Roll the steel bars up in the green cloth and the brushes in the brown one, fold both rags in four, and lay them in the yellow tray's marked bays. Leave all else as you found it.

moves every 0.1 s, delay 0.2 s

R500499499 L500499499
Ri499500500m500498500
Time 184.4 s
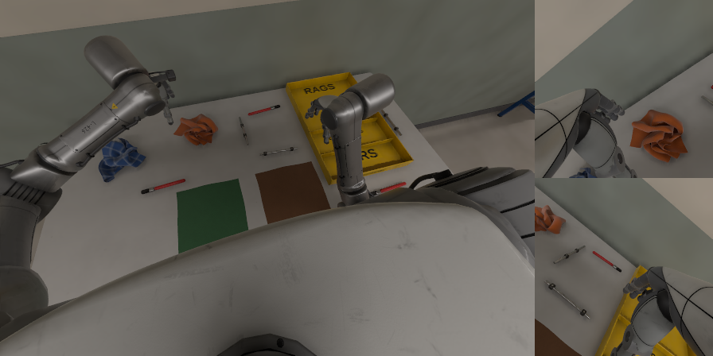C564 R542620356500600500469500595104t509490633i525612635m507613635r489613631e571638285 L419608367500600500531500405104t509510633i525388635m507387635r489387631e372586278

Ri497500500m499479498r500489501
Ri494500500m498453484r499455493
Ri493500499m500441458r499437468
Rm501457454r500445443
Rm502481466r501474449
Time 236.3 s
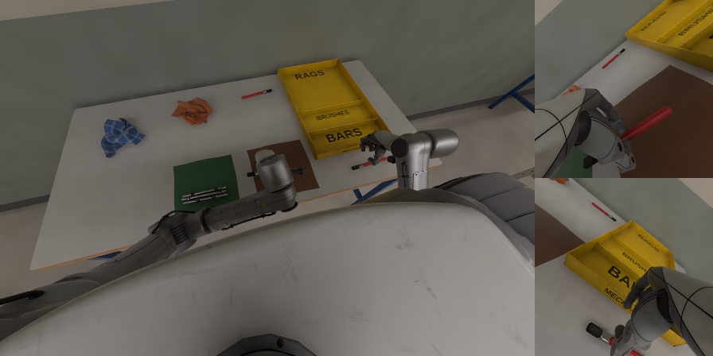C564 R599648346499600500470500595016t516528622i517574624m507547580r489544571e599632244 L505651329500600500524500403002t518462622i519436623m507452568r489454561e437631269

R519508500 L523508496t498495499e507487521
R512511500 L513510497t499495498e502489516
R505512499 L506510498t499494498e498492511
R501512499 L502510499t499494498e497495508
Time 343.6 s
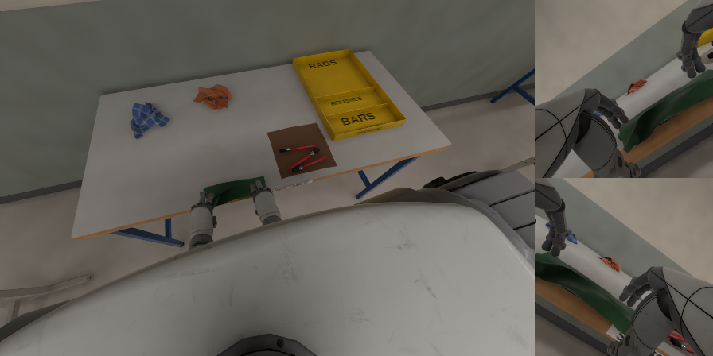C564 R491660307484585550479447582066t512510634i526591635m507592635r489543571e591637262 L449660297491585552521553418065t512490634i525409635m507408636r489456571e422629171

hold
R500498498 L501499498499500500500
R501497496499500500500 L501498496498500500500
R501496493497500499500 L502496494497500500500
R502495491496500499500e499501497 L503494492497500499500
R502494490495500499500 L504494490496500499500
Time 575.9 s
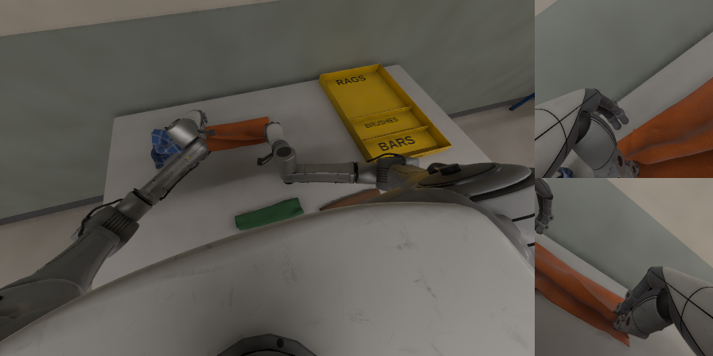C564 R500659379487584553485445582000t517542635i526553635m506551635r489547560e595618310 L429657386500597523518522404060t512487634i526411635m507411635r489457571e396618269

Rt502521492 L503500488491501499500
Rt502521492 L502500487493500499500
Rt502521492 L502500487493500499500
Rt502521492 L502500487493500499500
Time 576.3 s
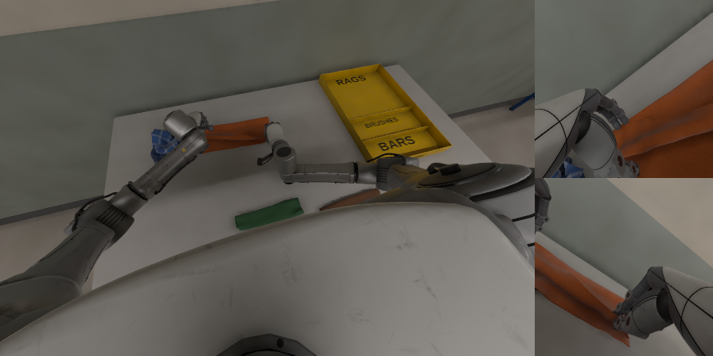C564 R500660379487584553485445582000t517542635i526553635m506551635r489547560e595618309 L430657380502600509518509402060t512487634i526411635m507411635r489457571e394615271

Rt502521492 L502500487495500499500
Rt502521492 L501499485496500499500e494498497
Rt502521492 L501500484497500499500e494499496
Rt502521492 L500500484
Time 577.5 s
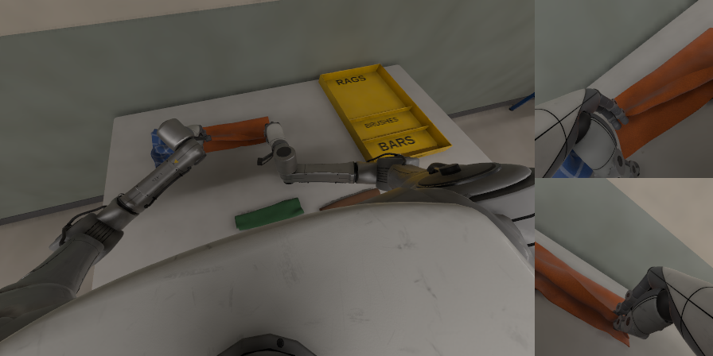C564 R500659379487584553485445582000t517542635i526553635m506551635r489547560e595618310 L432658361504600498518497402060t512487634i526411635m507411635r489457571e389618261

Rt502521492 L500493482
Rt502521492 L500491483
Rt502521492 L498486484501500500500
Rt502521492 L497483485e489495493
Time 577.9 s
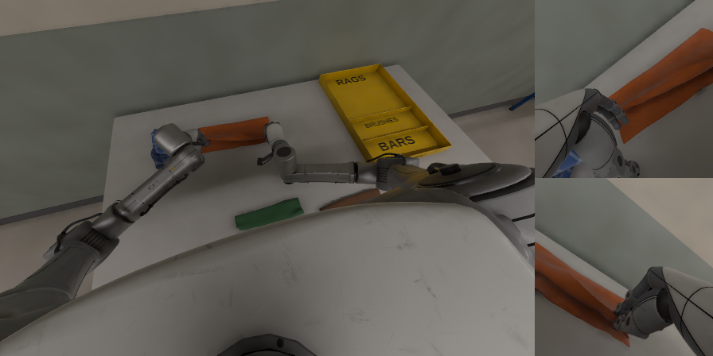C564 R500659379487584553485445582000t517542635i526553635m506551635r489547560e595618310 L432655355504600498518497402060t512487634i526411635m507411635r489457571e387618257

Rt502521492 L495480486501500500500
Rt502521492 L495479488501500500500
Rt502521492 L496483490501500501500
Rt502521492 L498487493
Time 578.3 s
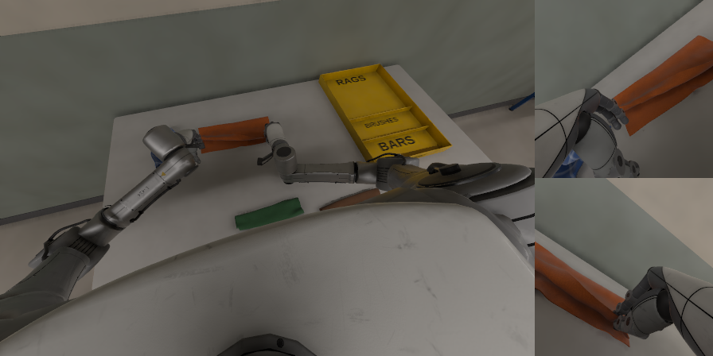C564 R500659379487584553485445582000t517542635i526553635m506551635r489547560e595618310 L430647349504600500518499402060t512487634i526411635m507411635r489457571e382616253

Rt502521492 L498493496
Rt502521492 L499497498
Rt502521492 L500499499
Rt502521492
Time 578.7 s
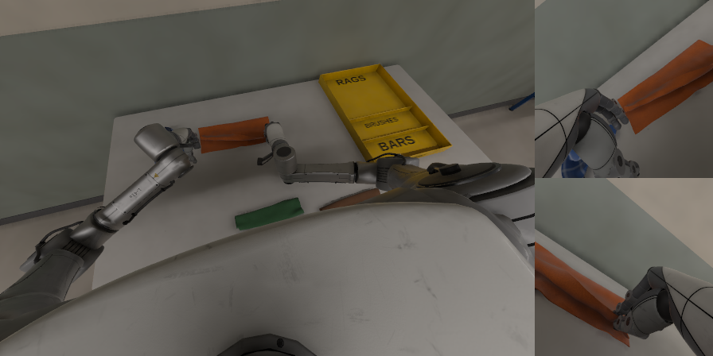C564 R500659379487584553485445582000t517542635i526553635m506551635r489547560e595618310 L430644347503600500518500402060t512487634i526411635m507411635r489457571e381616253

Rt502521492
Rt502521492
Rt502521492
Rt502521492 L501499500
Rt502521492
Rt502521492
Rt502521492
Rt502521492
Rt502521492 L500500502
Rt502521492 L501501510499500499500
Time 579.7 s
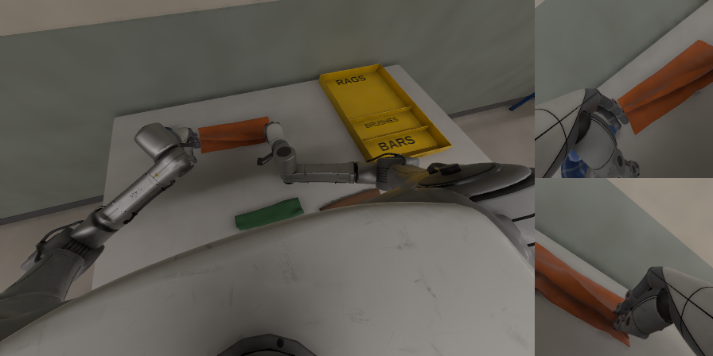C564 R500659379487584553485445582000t517542635i526553635m506551635r489547560e595618310 L430644348503600500518500402060t512487634i526411635m507411635r489457571e381616253

Rt502521492 L502501520498500499500
Rt502521492 L504502531497500499500
Rt502521492 L505503538496500499500
Rt502521492 L504503540495500499500
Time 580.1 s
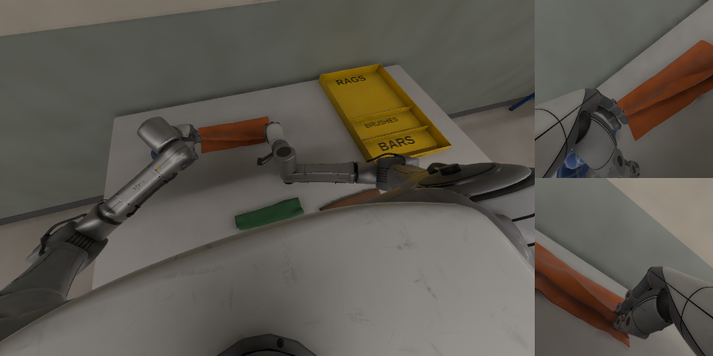C564 R500659379487584553485445582000t517542635i526553635m506551635r489547560e595618310 L431645356504600497518496402060t512487634i526411635m507411635r489457571e384614261

Rt502521492 L504503539495500500500
Rt502521492 L504503538496500500500e517484537
Rt502521492 L504505536497500499500
Rt502521492 L503508530
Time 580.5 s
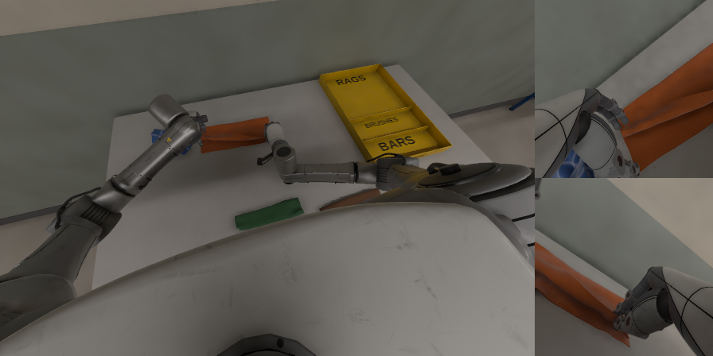C564 R500659379487584553485445582000t517542635i526553635m506551635r489547560e595618309 L432647372505599489518488402060t512487634i526411635m507411635r489457571e391609276

Rt502521492 L503511523500500500500
Rt502521492 L502512518
Rt502521492 L502512514
Rt502521492 L501512507
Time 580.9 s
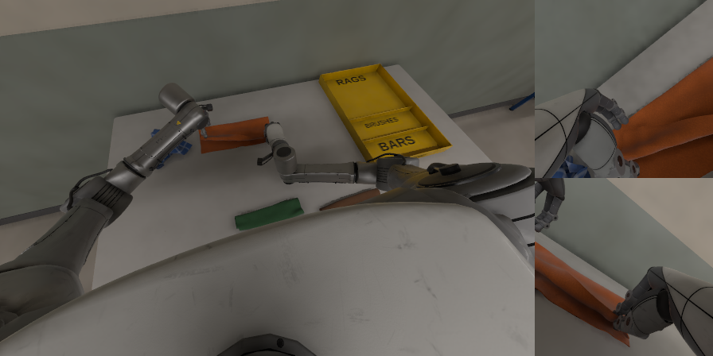C564 R500660379487584553485445582000t517542635i526553635m506551635r489547560e595618309 L434652383506599486518485403060t512487634i526411635m507411635r489457571e397606284

Rt502521492 L501510502
Rt502521492 L500509499
Rt502521492 L500508496
Rt502521492 L500506494
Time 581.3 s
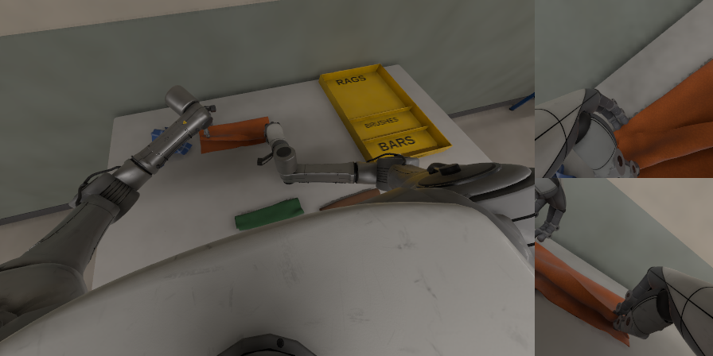C564 R500660379487584553485445582000t517542635i526553635m506551635r489547560e595618309 L434656386506599487518486403060t512487634i526411635m507411635r489457571e400607285

Rt502521492 L500504491
Rt502521492 L500502489
Rt502521492 L500502488
Rt502521492 L501502488
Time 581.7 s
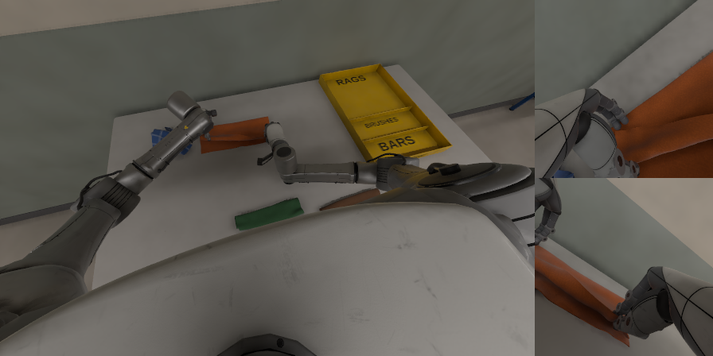C564 R500660379487584553485445582000t517542635i526553635m506551635r489547560e595618309 L434659383506599487518487403060t512487634i526411635m507411635r489457571e399609283

Rt502521492 L501501487
Rt502521492 L500500486
Rt502521492 L500500485
Rt502521492 L500499485
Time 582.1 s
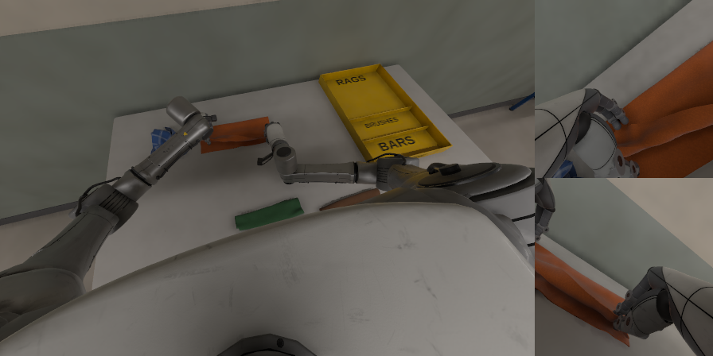C564 R500660379487584553485445582000t517542635i526553635m506551635r489547560e595618309 L434659378506599487518487402060t512487634i526411635m507411635r489457571e397611279

Rt502521492 L500499485e493501493
Rt502521492 L500500485
Rt502521492 L500500485
Rt502521492 L501499485
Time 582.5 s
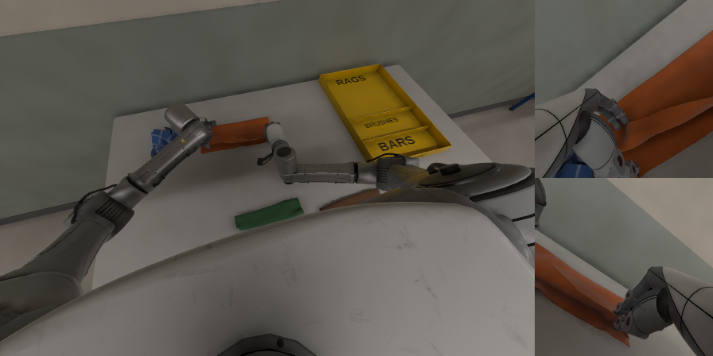C564 R500660379487584553485445582000t517542635i526553635m506551635r489547560e595618309 L434660372506599488518487402060t512487634i526411635m507411635r489457571e394613274

Rt502521492 L501499485
Rt502521492 L501499485
Rt502521492 L501499486
Rt502521492 L501500485
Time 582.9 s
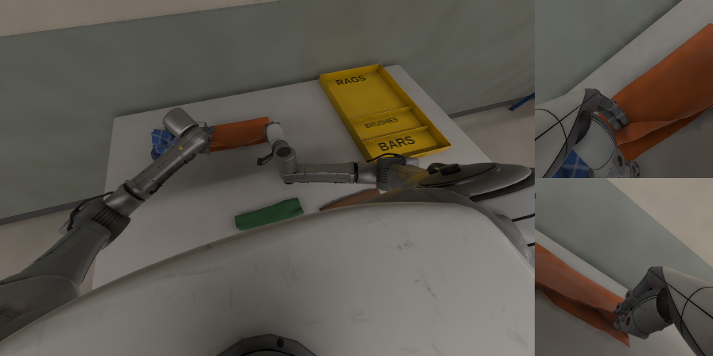C564 R500660379487584553485445582000t517542635i526553635m506551635r489547560e595618309 L435660366506599488518487402060t512487634i526411635m507411635r489457571e392615270

Rt502521492 L501499485
Rt502521492 L501499485
Rt502521492 L500499485
Rt502521492 L500498486
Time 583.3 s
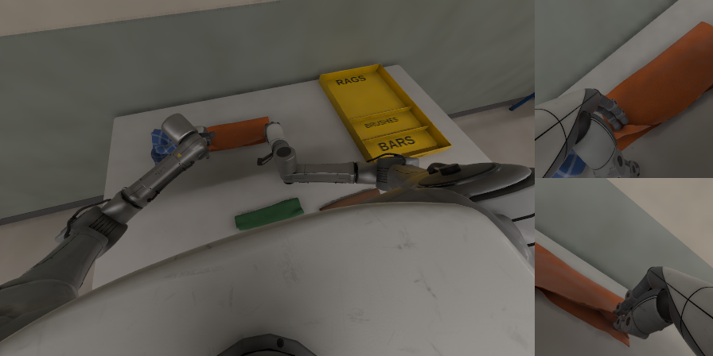C564 R500660379487584553485445582000t517542635i526553635m506551635r489547560e595618309 L435660360506599488518487402060t512487634i526411635m507411635r489457571e391617266

Rt502521492 L501496486
Rt502521492 L501496486
Rt502521492 L500494486
Rt502521492 L498489487
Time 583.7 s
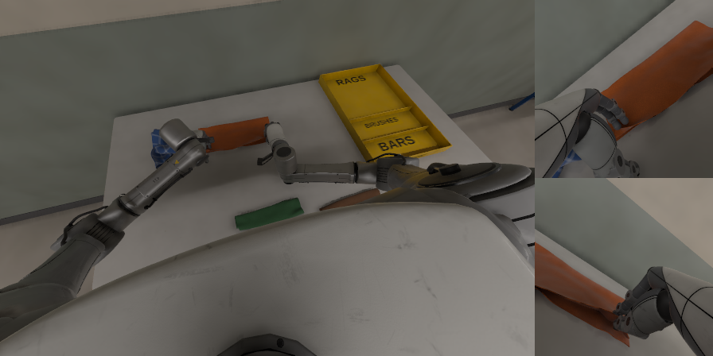C564 R500660379487584553485445582000t517542635i526553635m506551635r489547560e595618310 L436659354506599488518487402060t512487634i526411635m507411635r489457571e389618262

Rt502521492 L496484487
Rt502521492 L494479488
Rt502521492 L493477490e488491500
Rt502521492 L494480492
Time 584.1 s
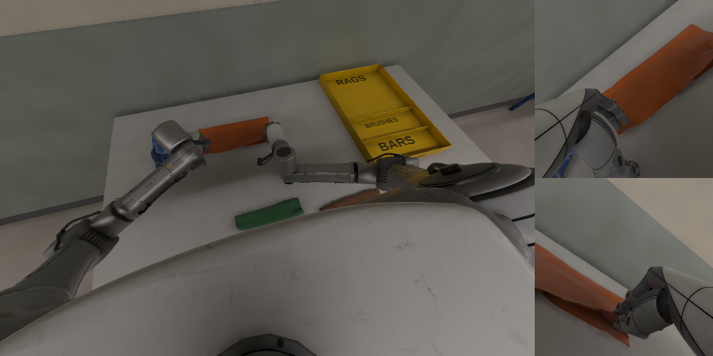C564 R500660379487584553485445582000t517542635i526553635m506551635r489547560e595618310 L434653349506599488518487402060t512487634i526411635m507411635r489457571e386617259

Rt502521492 L496486494499500500500
Rt502521492 L498493496
Rt502521492
Rt502521492
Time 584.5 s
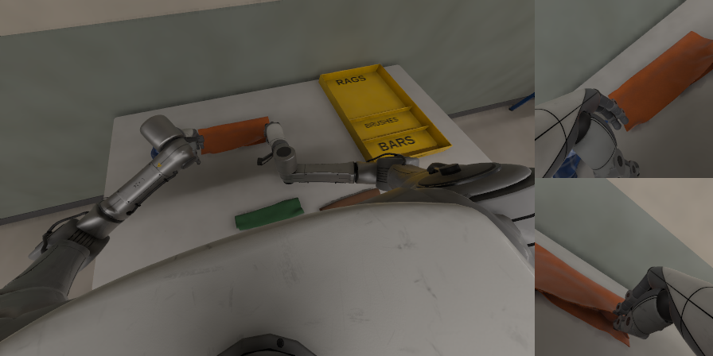C564 R500659379487584553485445582000t517542635i526553635m506551635r489547560e595618310 L432647347506599487518486403060t512487634i526411635m507411635r489457571e383615259

Rt502521492
Rt502519493i497491497m500493496
R498499499499500500500t500508496i499502500m501502498r500498503
R497499499t499493499i500514501m501516500r500497507
R498498500498500500500t498486499i500516500m501519500r500498507
R499498501t497484500i500520500m500521501r500499506
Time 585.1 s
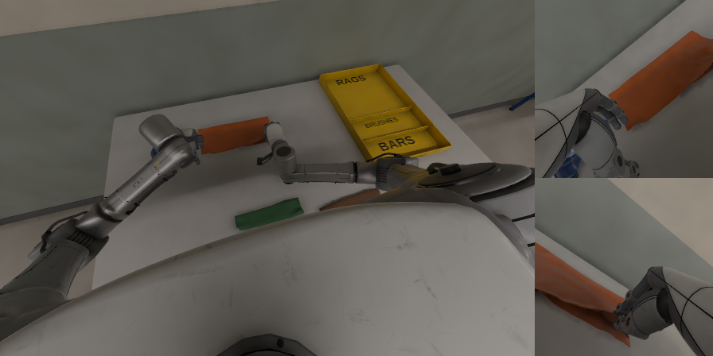C564 R500659379487584552485446583000t517542634i526556636m506556634r489545563e594618310 L432647347506599487518486403060t512487634i526411635m507411635r489457571e383614259

R500498502499500499500t498489500i500513499m500510500r500500505
R500498502499500499500t499496500i500506500m500504500
R500498502498500500500r500500502
R499498502498500500500i500499500
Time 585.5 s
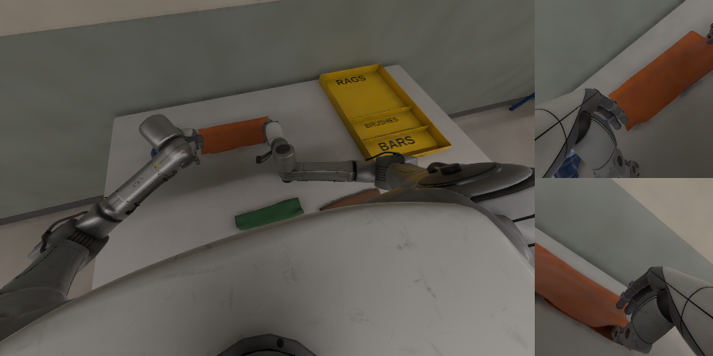C564 R499659380488585550485448584030t515528634i526574636m507574635r489544571e594617311 L432647347506599487518486403060t512487634i526411635m507411635r489457571e383614259

R499498502
R499498501499500500500
R500497501498500500500
hold
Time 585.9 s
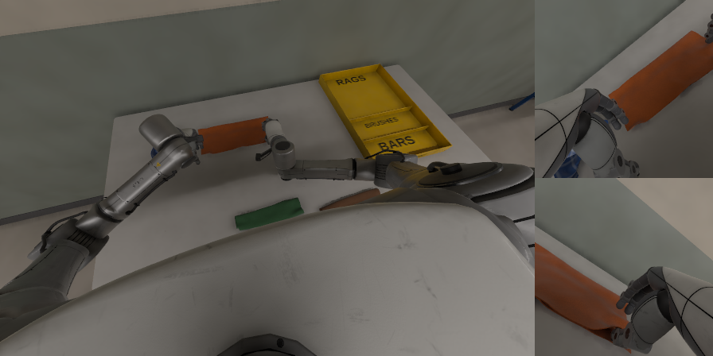C564 R499659381488587548485450585031t515527634i526574636m507574635r489544571e594617312 L432647347506599487518486403060t512487634i526411635m507411635r489457571e383614259

R501498498499500499500
R502499494498500499500
R504499491497500499500e504496502
R505498489497500500500
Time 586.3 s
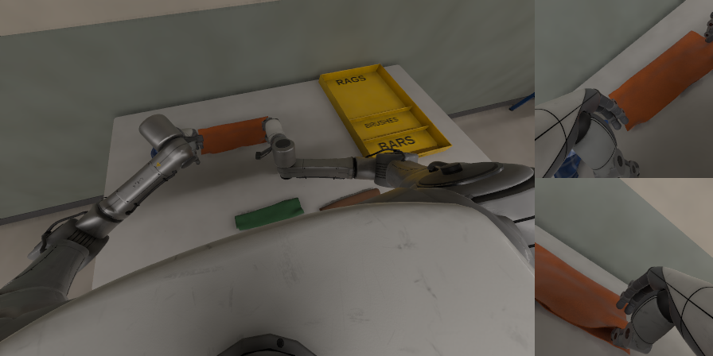C564 R500658381488588546484453587031t515527634i526574636m507574635r489544571e594616312 L432647347506599487518486403060t512487634i526411635m507411635r489457571e383614259

R505497489496499499500
R506495489495498499500
R507490491493495498500
R507486493491492497500
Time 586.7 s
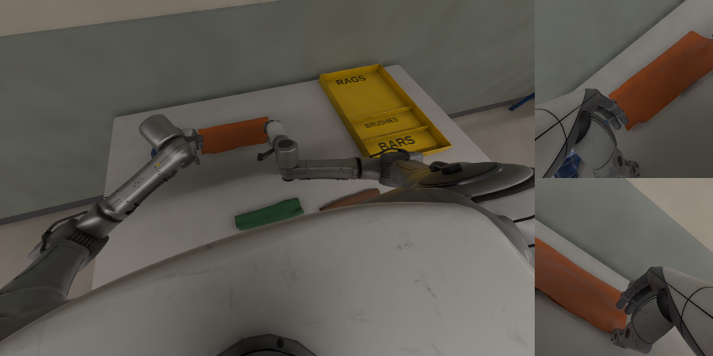C564 R502658376489591541483458589031t515527634i526574636m507574635r489544571e598614312 L432647347506599487518486403060t512487634i526411635m507411635r489457571e383614259

R508482495490490497500
R509481495490490497500
R508481495490490497500e517465519
R507483495491490497500e514466518
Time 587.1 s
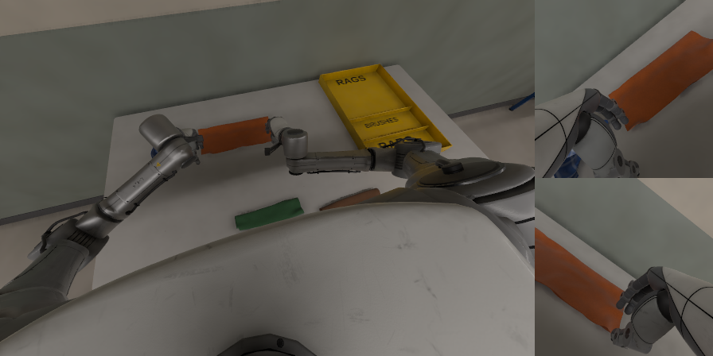C564 R505651373488596527469471591031t515527634i526574636m507574635r489544571e605604317 L432647347506599487518486403060t512487634i526411635m507411635r489457571e383614259

R505486496493492497500
R503490497495495498500
hold
R501498499 L500499499
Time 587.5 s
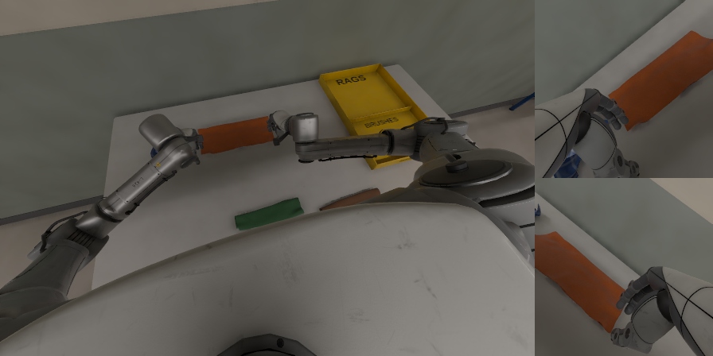C564 R507646371489598515458482589031t515527634i526574636m507574635r489544571e610593322 L432646347506599487518486403060t512487634i526411635m507411635r489457571e383614259

hold
R500499499
R499499500500499500500t500498500i500503500m500503500 L501499500500501500500t500503500i500497500m500497500
R497499501500497500500t499494500i500507500m500506500 L502499501501503500500t499506500i500494500m500493500
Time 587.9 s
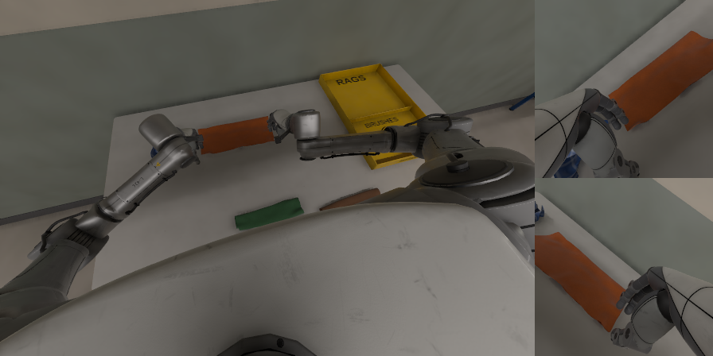C564 R508646371489598515458482589031t515527634i526574636m507574635r489544571e610592322 L432646347506599487518486403060t512487634i526411635m507411635r489457571e383614259

R494498504499495499500t499491500i500510500m500509500 L504498503501507500500t499507500i500493500m500492500
R490498507499491499500t498489500i500511500m500511500 L506498505502511500500m500495500
R487497509499488498500t498489500i500511500m500511500 L509497507502514499500
R486497510499487498500t498489500i500511500m500511500 L510497507502516499500
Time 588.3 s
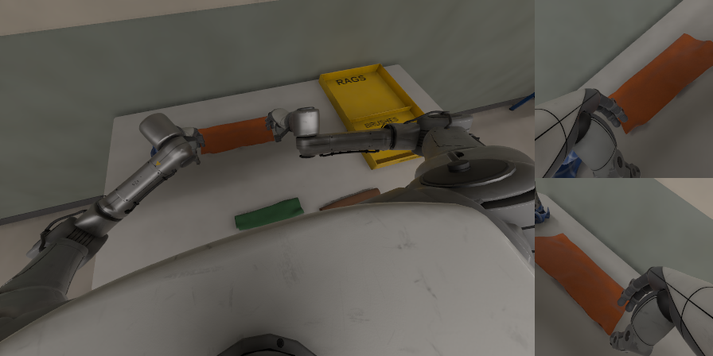C564 R505645373489599513451484586048t513519634i526583636m507583635r489544571e609590325 L434646349504599488508487401073t511494634i526404635m507404635r489457571e382613260

R486496511500486498500t498490500i500510500m500510500 L510497508503516500500
R486497511499486498500 L511497508503517500500
R486497511499486498500 L511497508503517499500
R485497511499486499500 L510497508503517499500
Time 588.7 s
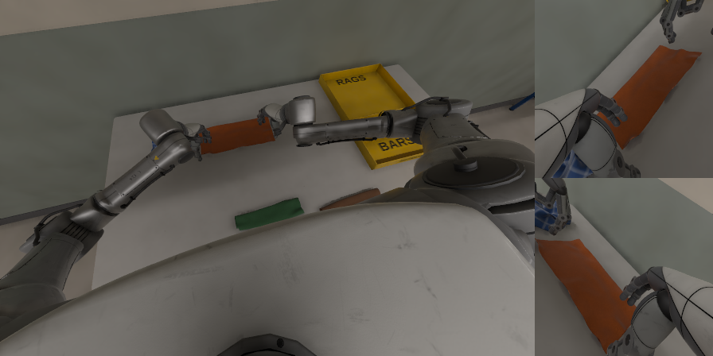C564 R499645378491599510434487574073t511506634i526596636m507596635r489544571e605584331 L439645352502599490485491402074t511494634i526404635m507404635r489457571e381610263

R485496511499486499500 L510497508503517499500
R485496510499486498500 L511497508503516499500
R485497511499486498500e481476520 L511496508503516499500
R485497511499486498500e479474520 L510497508503517499500
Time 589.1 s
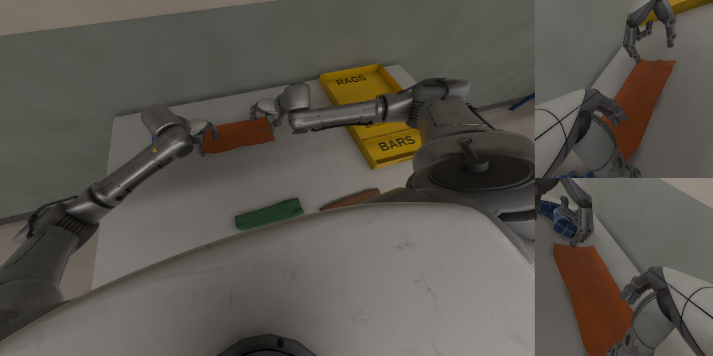C564 R493644383492599506420490559075t511505634i526597636m507597635r489544571e600576338 L443644356500600494461494408074t511494634i526404635m507404635r489457571e380606267

R485496511499486498500e477473520 L510497508503517499500
R485497510499486499500e474472520 L511498507503517499500
R485497510499486499500 L512497508503517499500
R484498510500486498500 L512498508502517499500
